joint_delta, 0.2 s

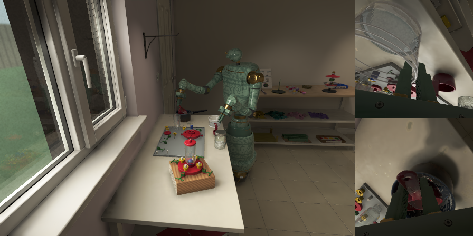R joints 64 -14 4 62 131 122 28, 675 -118 931, 31 12 -94, -85 -42 -33, 20. L joints 14 5 4 126 49 -119 48, 488 270 861, 57 -4 -82, -10 99 -11, 8. Torso joints 293. Base. Camera 1478 1540 1525, -40 -84 -37, -90 44 -4

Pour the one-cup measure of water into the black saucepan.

R460502444572498483486480 L499501499498498504499527 B500500500
